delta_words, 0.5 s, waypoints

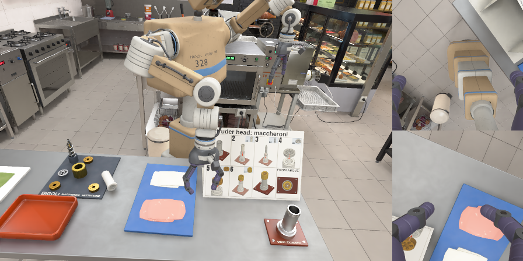R 50 542 530, 2 99 -16, -95 -3 -31, 58, tips 0 -38 146, 0 37 147. L 383 331 1027, 0 100 0, -62 0 -78, 126, tips 0 75 146, 0 -74 147. Base. Camera 766, 3 53 85, 100 -6 0

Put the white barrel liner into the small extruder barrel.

R left 115 down 20 near 35 tipaway 11 ccw 5 tipleft 5 close 2t500501500i500499500 L right 0 B500500500
